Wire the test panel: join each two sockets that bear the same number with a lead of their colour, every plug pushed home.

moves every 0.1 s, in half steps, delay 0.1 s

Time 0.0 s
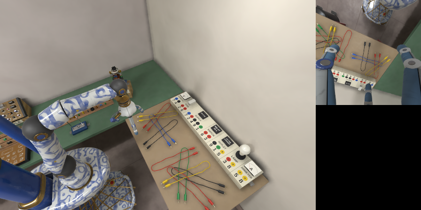C550 R448671375500600500464500593142t500418647i571541647m429541647e380608330

hold
R500494500
R500482500e500482500
R500466500e500464500
R500452500e500456500
R500448500e500458500
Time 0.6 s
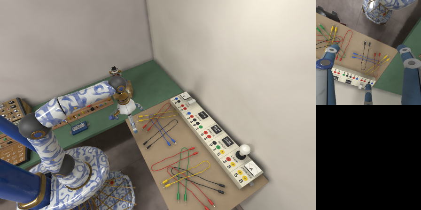C550 R449665375500600500464500593142t500418647i571541647m429541647e380604330

R500452500e500460500
R500460500e500460500
R500464500e500460500
R500468500e500460500
R500482500e500470500
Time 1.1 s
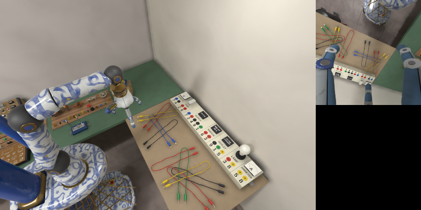C550 R449653375500600500464500593142t500418647i571541647m429541647e381593330

hold
hold
hold
hold
hold
B503500501
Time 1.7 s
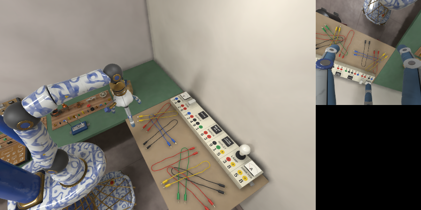C550 R449652375500600500464500593142t500418647i571541647m429541647e381589330

B509500503
B516499506
B524499508
B531499510
B535499512
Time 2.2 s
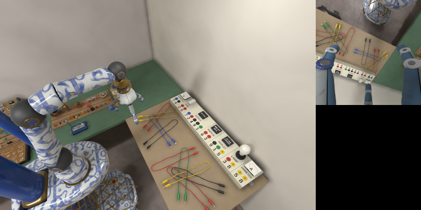C550 R454652379501600500462500593142t500418647i571541647m429541647e387589333

B539499513
B541499514
B542499514
B541499514
B538499513
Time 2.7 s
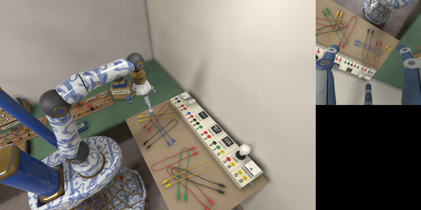C550 R471652392500600500458500591142t500418647i571541647m429541647e406589343

B534499512
B529499510
B523499507
B516500505
B507500503
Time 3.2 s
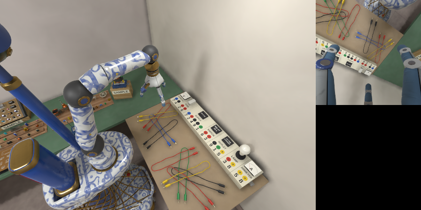C550 R485652404500600500454500589142t500418647i571541647m429541647e422589352

hold
hold
hold
hold
hold
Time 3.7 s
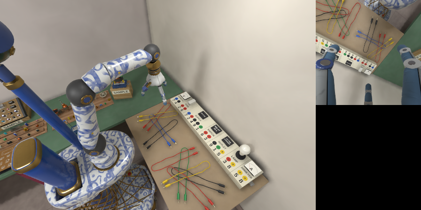C550 R486652405500600500454500589142t500418647i571541647m429541647e423589353

R499496502
R497484510t500506500i495497500m505497500
R493480521499498502500t500512500i490494500m510494500
R489522533498494508500t500511500i490494500m510494500
R488576539496488516500t500509499i491495499m509495499
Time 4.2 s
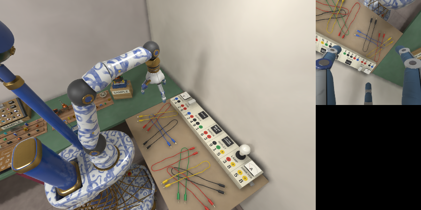C550 R485649408500600500453500588134t500425647i565537647m435537647e424589353

R489602540492480523500t500506500i491495500m509495500
R493606537492474527500t500505500i490495500m510495500
R492604535490472531500t500506500i490494500m510494500
R493602533489472533500t500507500i490494500m510494500
R492600530489472533500t500508500i490494500m510494500
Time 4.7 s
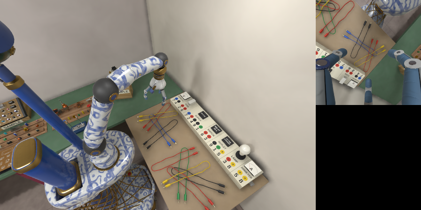C550 R481675418479597489437494578103t500437647i550529647m450529647e444599363

R493600528489470533500t500508500i490494500m510494500
R492600527489470533500t500508500i490494500m510494500
R490604526491472534500t500508500i490494500m510494500
R489604524490472531500t500508500i489494500m511494500
R487608520490472531500t500511500i489494500m511494500
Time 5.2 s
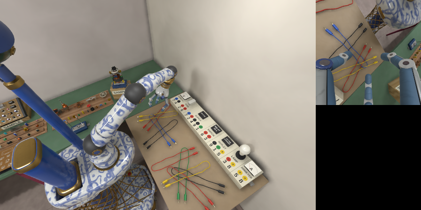C550 R478703425454584469422479559071t500450647i535520647m465520647e464624380

R483612514491476529500t500512500i489494500m511494500
R482610508492480523500t500512500i489494500m511493500
R481594501495486513500t500512500i495497500m505497500
R481580497499492506500t500513500i495497500m505497500
R485560494t500513500i496498500m504498500
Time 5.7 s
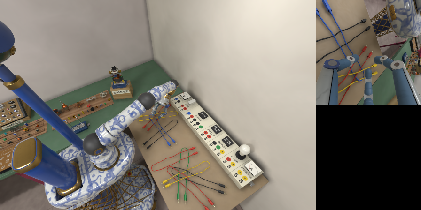C550 R473732428444568452418464544036t500468647i520512647m480511647e469655395

R490540494500500500500t500504498i493496497m507496497
R494520494t500515492i478487487m522487487
R497508496t500503500i499499500m501499500
Rt500510497i490494495m510494495
Rt500517491i481490485m519490485
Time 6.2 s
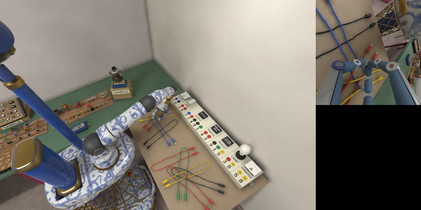C550 R471742426444567451418463543004t500485643i507503642m493503642e470660396

Rt500497503i508505504m492505504
hold
R498502499i510507505
R487510490
R475522479
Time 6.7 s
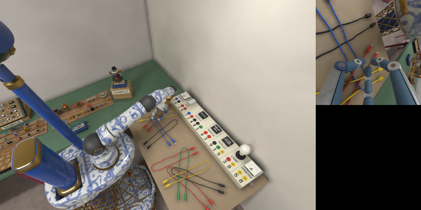C550 R471742426444567451418463543017t500483647i514508646m486508646e470660396

R471532475t500499500m499501500
R472540476
R479536484
R487530490
R494522494
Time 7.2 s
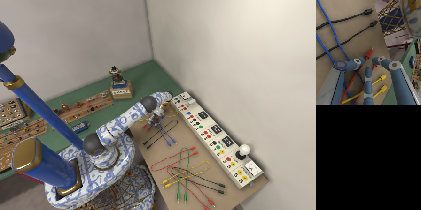C550 R464751421444567451418463543021t500482647i516509647m484509647e471659393

R497514496t500503500i498499500m503499500
R498508499t500505500i496498500m505498500
R499508502t500504501i496498500m504497500
R499508502t500503501i495498500m504497500
Rt500503501i495498500m504497500
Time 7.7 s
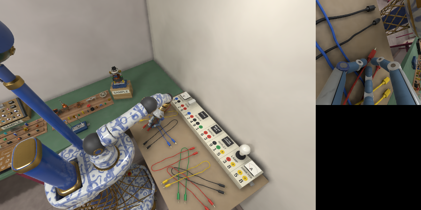C550 R463754420444567451418463543011t500489646i513507647m489508647e471661394

Rt500503501i495497500m503497500
Rt500503501i495497500m504496500
Rt500504501i495497500m504496500
Rt500504500i495497499m505495499
R498506499t500500499i494496499m500497499
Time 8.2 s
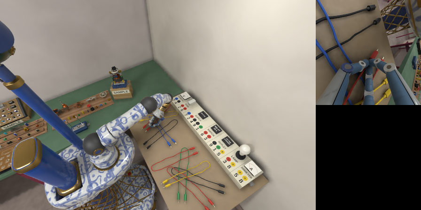C550 R463754420444567451418463543001t500494647i507505648m492507648e471661394

Ri493495498
R498504499t500504498i494496496m506494496
R497498498t500508497i491494493m510492494
R496490495
R496474495
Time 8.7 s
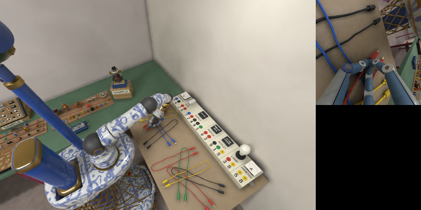C550 R463754420444567451418463543000t500494647i505504647m493506648e471661394

R495460493
R493456492t500507497i494495496m508493495
R493460492t500505498i496496498m507494497
R496472495
R499486497m507494496
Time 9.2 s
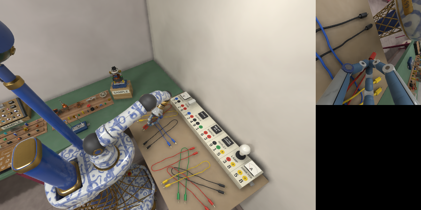C550 R461744418444567451418463543000t500493648i505504647m493506648e471650390

hold
R500498500
hold
hold
R498472499503502504500t500506497i494496496
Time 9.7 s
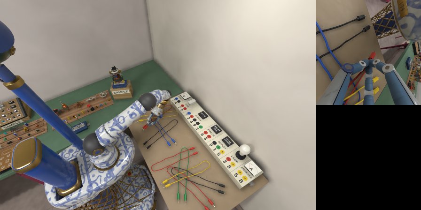C550 R461743418444567451418463543000t500493648i505504648m493506648e471650390

R497442501506506506500t500507497i494495496m508494495
R496420503509510509500
R494406503511516517500i493495496
R495396502517522523500t500508496i492494495m509493494
R495390502519524527500t500509495i491494494m511492493
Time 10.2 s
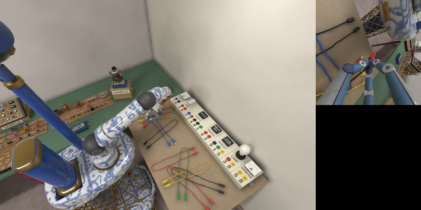C550 R459724419433565463427452548000t500494648i505504647m493506648e473636379

R495388502520526530500t500510495i490493493m512491492
R494392503520528530500i489492493m513491492
R495394502522528530500t500511494i488492492m514490491
R496398500524528531500
R495398502523530533500
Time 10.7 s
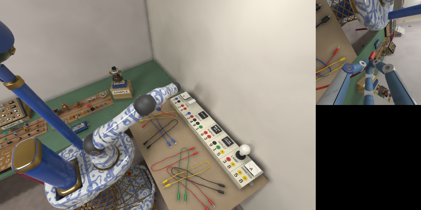C550 R457697420415552491451429551000t500494647i505504647m493506648e473627364

R495398502523530533500
R493400501524530534500
R494402499524530534500
R496402500524530531500
R495402502524530531500
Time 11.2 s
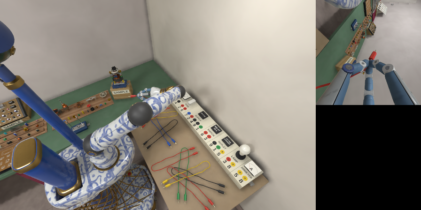C550 R455668421406523525489409541000t500494647i504504647m493506648e470619347

R493402501525530532500
R493398501525530532500
R495398502524530531500
R495398502524528531500
R493394501522526530500
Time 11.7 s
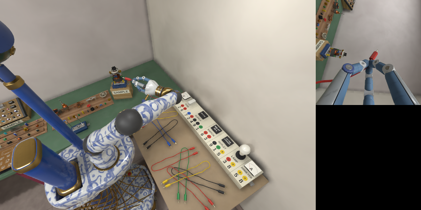C550 R453640423415489552523404518000t500494647i504504647m493506648e462611332

R493390501522526530500
R493388501521526528500e445468472
R495388502520522525500e441466479
R495386502515516518500e436464492
R495386502511512513500e436464501
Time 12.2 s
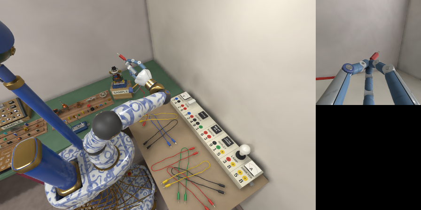C550 R452609424436459565547412492000t500494647i504504647m493506648e446601325

R497396501
R498408499
R499424497
R499440497
R500456500
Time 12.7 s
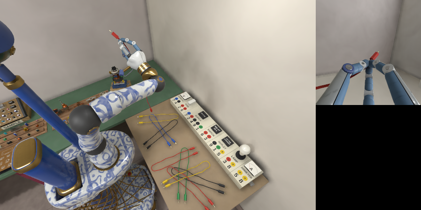C550 R452583424442454567551415486000t500494647i504504647m493506648e432593326

R502472501
R501484498
R501492498
hold
hold
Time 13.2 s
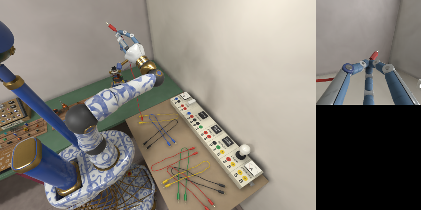C550 R452575424442453567552416485000t500494647i504504647m493506648e430593326

hold
hold
hold
hold
hold
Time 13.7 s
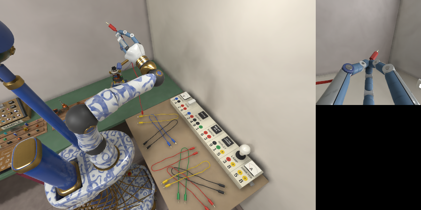C550 R452575424442453567552416485000t500494647i504504647m493506648e431593326

hold
hold
hold
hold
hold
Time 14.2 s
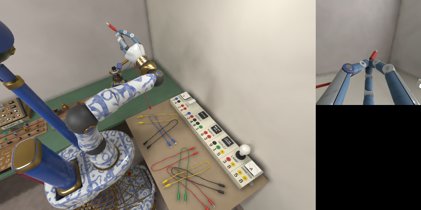C550 R452575424442453567552416485000t500494647i504504647m493506648e431593326

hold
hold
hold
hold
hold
